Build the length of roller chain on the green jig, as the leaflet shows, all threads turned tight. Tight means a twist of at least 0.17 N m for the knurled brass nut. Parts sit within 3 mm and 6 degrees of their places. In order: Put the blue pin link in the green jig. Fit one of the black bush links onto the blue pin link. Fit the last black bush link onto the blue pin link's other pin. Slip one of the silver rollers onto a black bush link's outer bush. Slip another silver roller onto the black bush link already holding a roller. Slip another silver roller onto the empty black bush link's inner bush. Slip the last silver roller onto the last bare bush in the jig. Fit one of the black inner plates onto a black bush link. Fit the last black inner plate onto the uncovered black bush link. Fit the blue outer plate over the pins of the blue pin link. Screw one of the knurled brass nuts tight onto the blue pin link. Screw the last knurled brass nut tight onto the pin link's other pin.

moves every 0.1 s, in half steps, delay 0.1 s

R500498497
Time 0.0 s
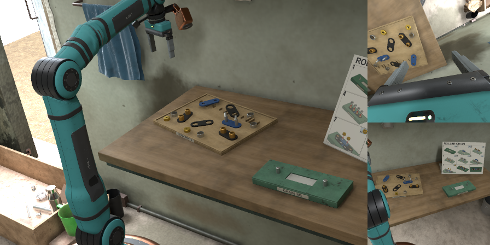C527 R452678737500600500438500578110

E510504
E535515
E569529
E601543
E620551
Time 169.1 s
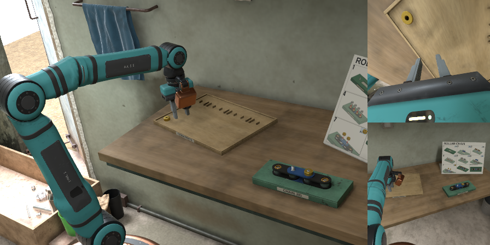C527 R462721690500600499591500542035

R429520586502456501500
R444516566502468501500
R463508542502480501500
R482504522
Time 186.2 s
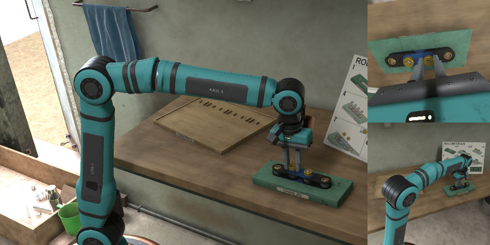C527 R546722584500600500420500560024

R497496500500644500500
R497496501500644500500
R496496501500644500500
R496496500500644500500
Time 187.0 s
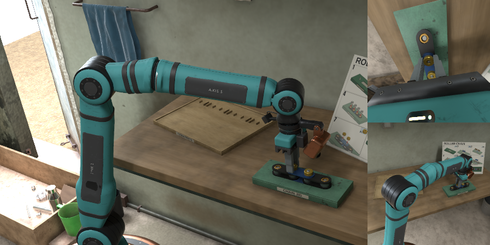C527 R546722584501600500566499575024

R497496500500644500500
R497496501500644500500
R496496499500644500500
R496496500500644500500
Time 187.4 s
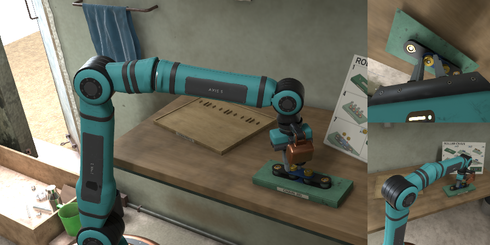C527 R546722584500600500600500503024

R496496501500644500500
R497496499500644500500
R497496499500644500500
R497496500500644500500
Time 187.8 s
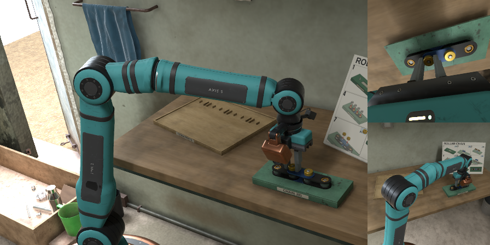C527 R546722584500600500570500429024

R497496501500620500500
R497496501500576500500
hold
hold
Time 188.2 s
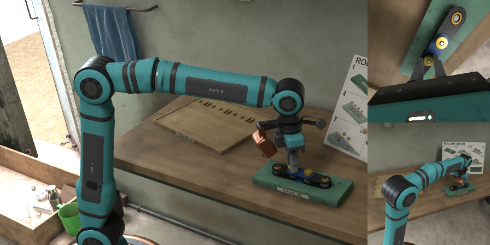C527 R546722584500600500508500400024

hold
hold
R496496500500500500510
R496496500500500500508
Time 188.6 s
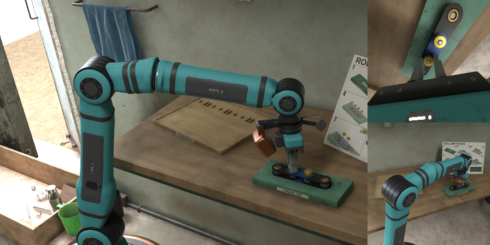C527 R546722584500600500504500400024

hold
R498498500
R498498500500492500500
R498498500500454500500
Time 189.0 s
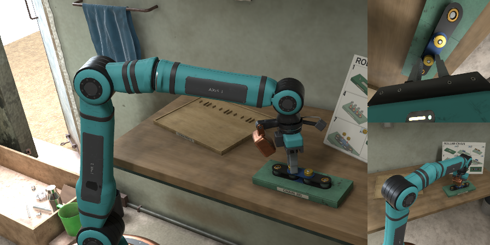C527 R546722584500600500504500400032

R498496500500410500500
R498496500500376500500
R498496500500362500500
R497498501500358500500
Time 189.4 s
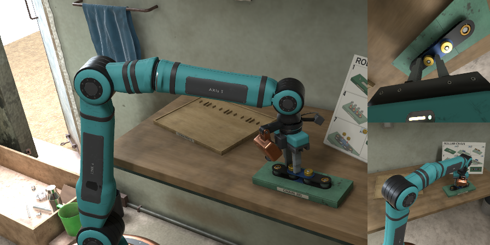C527 R546722584500600500550500414032

R497498500500356500500
R497498500500356500500
R497496499500356500500
R498496501500356500500
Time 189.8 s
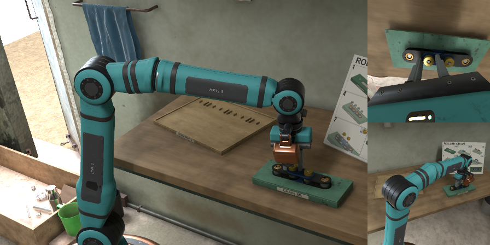C527 R546722584500600500597500478032

R496496500500356500500
R498498502502356500500
R496498501502356499500
R497496501501356498500
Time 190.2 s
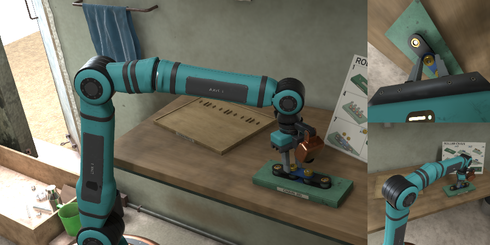C527 R546722584499600500583501556032

R497496500501356498500
R497496500500356500500
R497498499500356500500
R498498500500356500500
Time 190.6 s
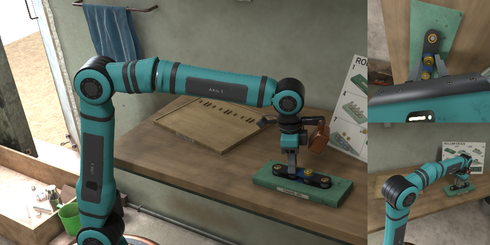C527 R546722584500600500525500597032

R498496500500356500500
R498496500500356500500
R498496499500356500500
R497496501503356499500
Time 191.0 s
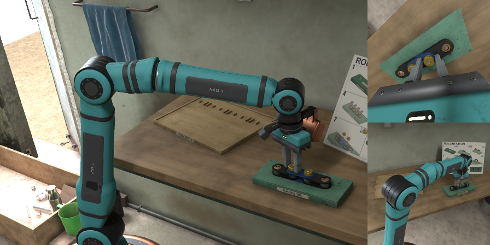C527 R546722584500600499438500578032

R497496500503356500500
R497496499500356500500
R498498501500356500500
R496498501500356500500
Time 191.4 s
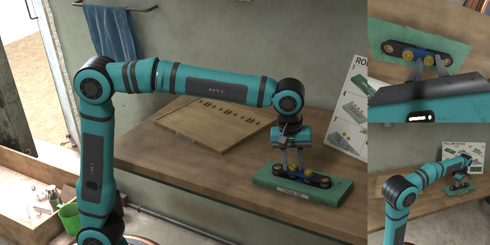C527 R546722584500600500400500507032

R498498500500356500500
R498496500500356500500
R497496501500364500500
R497496500500402500500
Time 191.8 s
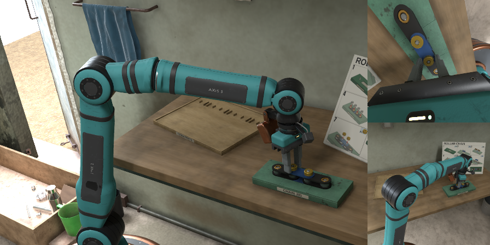C527 R546722584500600500427500432032

R497498500500446500500
hold
R498498501500496500468
hold
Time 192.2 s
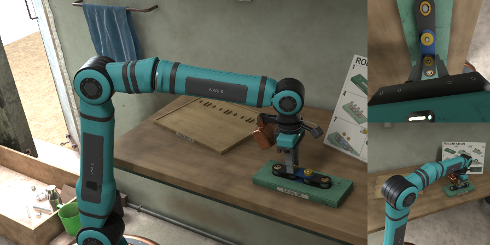C527 R546722584500600500453500412032

hold
hold
R496496500500508500500
R496496500500546500500
R496496500500590500500
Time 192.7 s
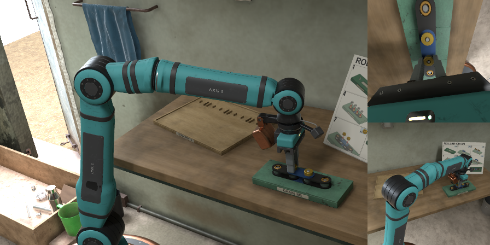C527 R546722584500600500452500412024

R497496499500624500500
R497496500500640500500
R497496500500644500500
R497496501500644500500
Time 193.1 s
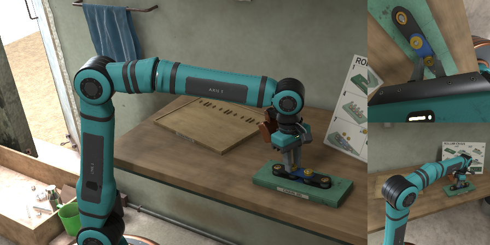C527 R546722584500600500417500444024

R498496501500644500500
R498496500500644500500
R496496501500644500500
R498496501500644500500
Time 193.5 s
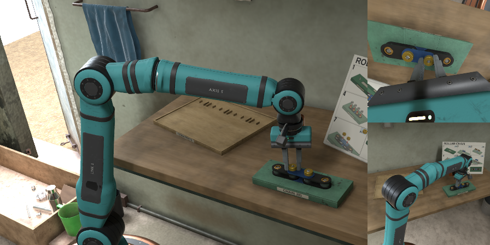C527 R546722584500600500406500533024

R497496499500644500500
R497496500500644500500
R497496500500644500500
R497496501498644499500
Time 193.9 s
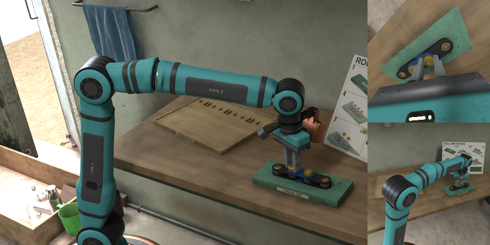C527 R546722584500600500460500592024

R498496500498644500500
R498496500498644500500
R498496500500644500500
R497496499500644500500
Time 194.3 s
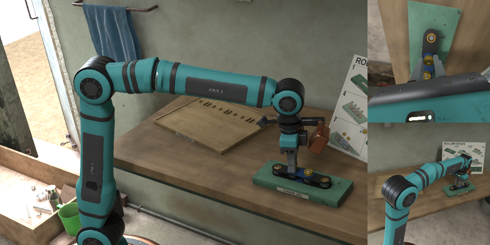C527 R546722584500600500540500592024

R497496500500644500500
R497496500499644501500
R497496501499644502500
R497496501500644500500
